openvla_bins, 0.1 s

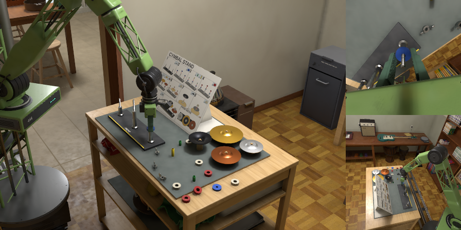R -98 61 1794, 0 87 50, 7 50 -86, 35. Base. Camera 1805, 0 -87 -50

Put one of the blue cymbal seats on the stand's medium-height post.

128 128 129 128 128 128 122 128 128 128
